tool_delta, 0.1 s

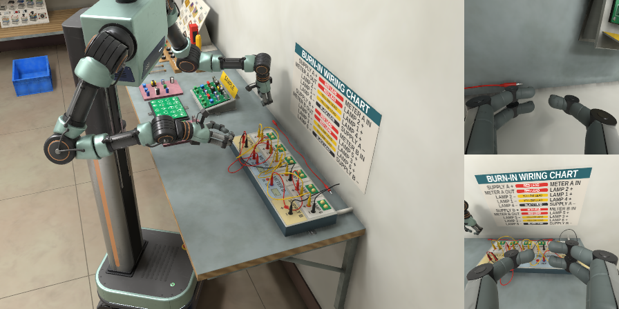R -7 873 1317, 87 32 38, 41 0 -91, 19, tips 0 -19 130, 12 17 131, -12 17 131. L 144 1089 1929, 7 93 35, -37 -30 88, 18, tips 0 18 129, 12 -17 131, -12 -17 130. Base. Camera 1197, 0 59 81, 100 0 0

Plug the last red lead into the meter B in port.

R500500500t500500500i500500500m500501500 L490485529500500500501t500500500i500500500m500500500 B500500500
